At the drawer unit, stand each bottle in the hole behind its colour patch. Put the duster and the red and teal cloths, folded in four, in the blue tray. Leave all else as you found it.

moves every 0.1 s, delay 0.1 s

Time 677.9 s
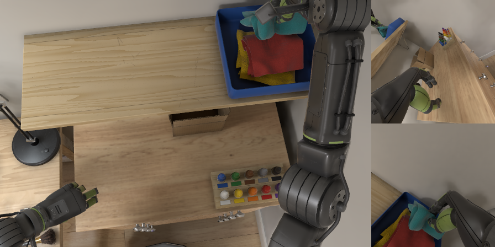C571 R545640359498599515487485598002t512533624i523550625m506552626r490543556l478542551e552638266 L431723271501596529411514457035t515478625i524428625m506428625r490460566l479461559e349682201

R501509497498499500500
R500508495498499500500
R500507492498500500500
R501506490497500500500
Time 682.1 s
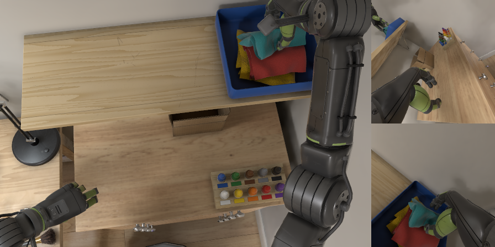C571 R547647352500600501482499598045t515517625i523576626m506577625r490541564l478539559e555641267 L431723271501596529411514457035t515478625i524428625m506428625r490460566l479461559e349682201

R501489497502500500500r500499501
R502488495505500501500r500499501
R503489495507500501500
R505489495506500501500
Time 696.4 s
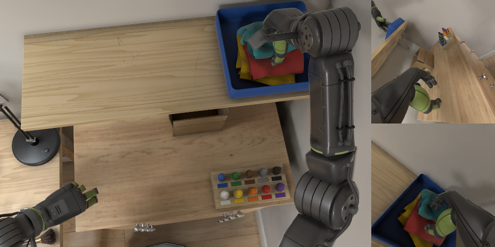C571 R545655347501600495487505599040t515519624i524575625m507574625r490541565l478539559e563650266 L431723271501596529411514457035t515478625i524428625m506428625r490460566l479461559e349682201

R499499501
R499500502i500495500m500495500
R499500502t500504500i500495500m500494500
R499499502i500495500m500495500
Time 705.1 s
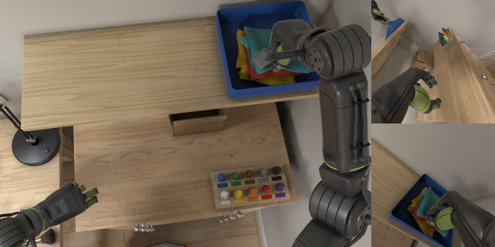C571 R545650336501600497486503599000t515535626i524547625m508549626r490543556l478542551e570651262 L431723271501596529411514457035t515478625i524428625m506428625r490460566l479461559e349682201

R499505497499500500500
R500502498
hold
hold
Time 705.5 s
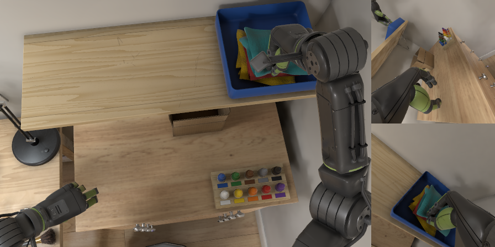C571 R545653336501600495486505599000t515535626i524547625m508549626r490543556l478542551e571653262 L431723271501596529411514457035t515478625i524428625m506428625r490460566l479461559e349682201

hold
R499499498t501517494i499496498m497494496r500500501l500500501
Rt500507497i501508502m499504498r500498503l501498502
R500499497t500494498i502517501m499514499r500498505l500499504
R500498496t500490499i501520502m500518500r500498508l500499505
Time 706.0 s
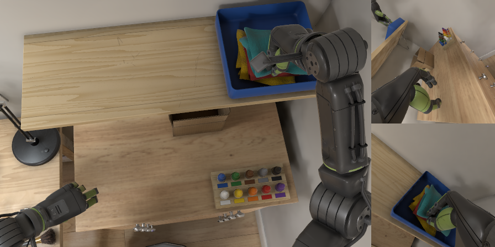C571 R545653336501600495486505599000t515536625i524550626m507552625r490541558l478540553e571653262 L431723271501596529411514457035t515478625i524428625m506428625r490460566l479461559e349682201

Rt500487500i500515499m499516500l500499503
R500497497t500493500i499509499m499508500r500500504l500500502
R500496497t500498500r500500502l501500502
R500495497
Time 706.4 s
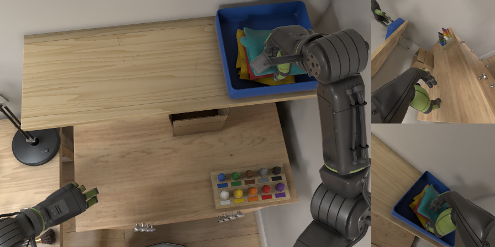C571 R545652335501600495487505599029t515524624i524568625m506569625r490540565l478540557e571653262 L431723271501596529411514457035t515478625i524428625m506428625r490460566l479461559e349682201

R500494497
R499491497l500500501
R499485497
R499480496
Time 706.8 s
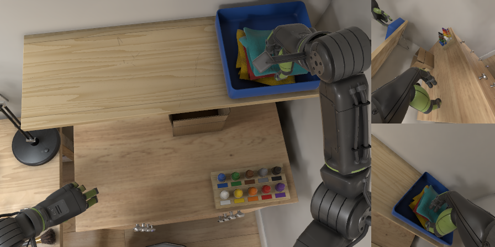C571 R545649334501600495486505599030t515524624i524570625m506569625r490540566l479540559e570652262 L431723271501596529411514457035t515478625i524428625m506428625r490460566l479461559e349682201

R499479494502500500500l500499501
R499480491504500500500
R498483488505500501500
R498485486506501501500
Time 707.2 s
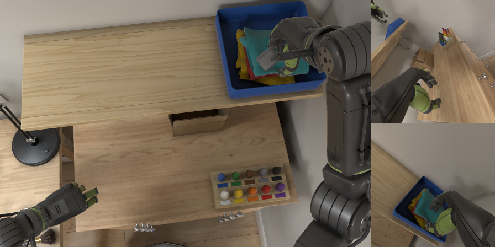C571 R545641332501600499486501599030t515524624i524570625m506569625r490540566l478539560e569648262 L431723271501596529411514457035t515478625i524428625m506428625r490460566l479461559e349682201

R498488486506501501500
R498491489505500501500
R498493492504500501500
R498495495
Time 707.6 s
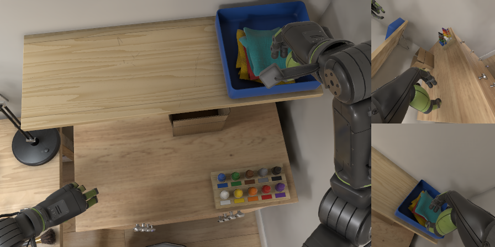C571 R544637328499600507487493599030t515524624i524570625m506569625r490540566l478539560e572649260 L431723271501596529411514457035t515478625i524428625m506428625r490460566l479461559e349682201

R499497497
R499498498
hold
hold
R496499496t500494500i500506500m500506500
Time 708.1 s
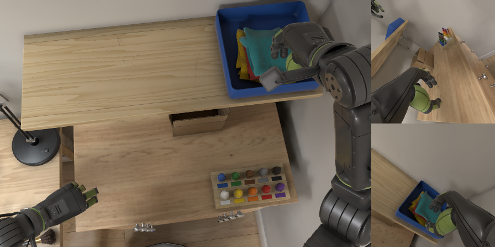C571 R544636327499600508487492599030t515524624i524570625m506569625r490540566l478539560e573649260 L431723271501596529411514457035t515478625i524428625m506428625r490460566l479461559e349682201

R491499493t500482500i500518500m500518500
R486499489t500481500i500518500m500518500
R481498486e499499500
R475498483e501495497
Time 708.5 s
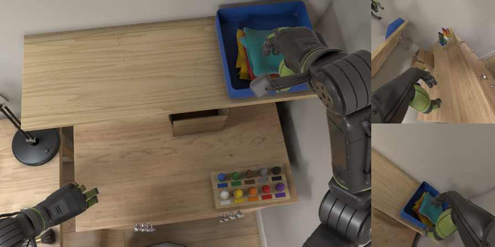C571 R540636324499600508487492599064t515507624i524587625m506587625r490540566l478539560e573649260 L431723271501596529411514457035t515478625i524428625m506428625r490460566l479461559e349682201

R471499480e503493495
R470501479500499500500e503490495
R470502480500498500500e502490495
R471504482499494500500e499496499
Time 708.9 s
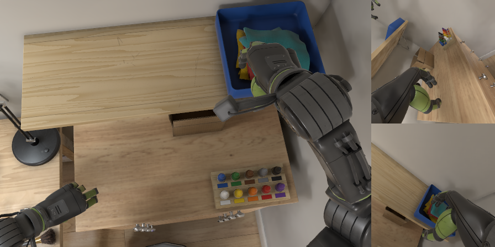C571 R527636316499600509486491599070t515504624i524589625m506589625r490540566l478539560e574646258 L431723271501596529411514457035t515478625i524428625m506428625r490460566l479461559e349682201

R473507484499489500500e496501503
R474509486498487500500
R475510487498486499500
R475509487498486499500
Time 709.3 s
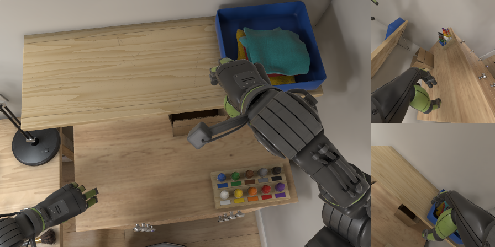C571 R516640310499600506471493596070t515504624i524589625m506589625r490540566l478539560e573645258 L431723271501596529411514457035t515478625i524428625m506428625r490460566l479461559e349682201

R475510487498487499500
R476510487499487500500
R476510486499486500500
R476510487498487499500
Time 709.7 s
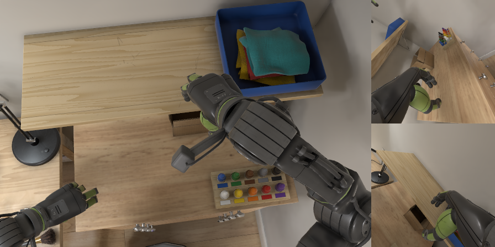C571 R505645305499600504453496588070t515504624i524589625m506589625r490540566l478539560e570648261 L431723271501596529411514457035t515478625i524428625m506428625r490460566l479461559e349682201

R476510487498487499500
R477509488498488500500
R479509489499488500500
R483507490499490500500
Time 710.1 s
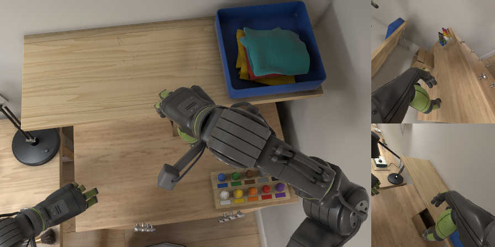C571 R495649300499600501437499577070t515504624i524589625m506589625r490540566l478539560e567650264 L431723271501596529411514457035t515478625i524428625m506428625r490460566l479461559e349682201

R486505492499492499500e495500503
R491503494499495500500
R495502496500497500500
R498501497
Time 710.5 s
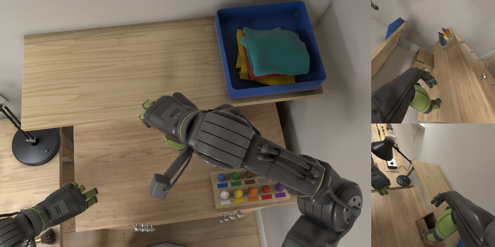C571 R489652297500600500429500570070t515504624i524589625m506589625r490540566l478539560e564650265 L431723271501596529411514457035t515478625i524428625m506428625r490460566l479461559e349682201

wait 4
R501499499
hold
R501499500
hold
hold
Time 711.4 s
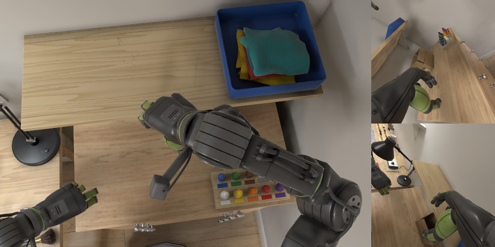C571 R489652297500600500428500570070t515504624i524589625m506589625r490540566l478539560e564651265 L431723271501596529411514457035t515478625i524428625m506428625r490460566l479461559e349682201

hold
hold
hold
hold
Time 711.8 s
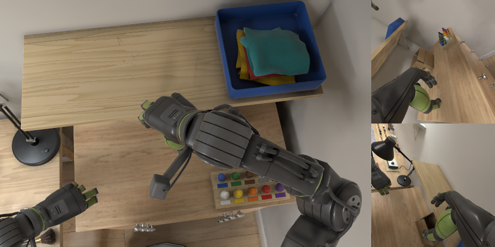C571 R489652297500600500428500570070t515504624i524589625m506589625r490540566l478539560e564651265 L431723271501596529411514457035t515478625i524428625m506428625r490460566l479461559e349682201

hold
hold
hold
hold
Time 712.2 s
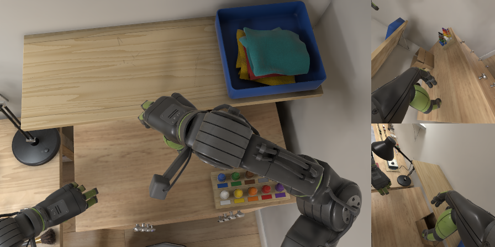C571 R489652297500600500428500570070t515504624i524589625m506589625r490540566l478539560e564651265 L431723271501596529411514457035t515478625i524428625m506428625r490460566l479461559e349682201

done
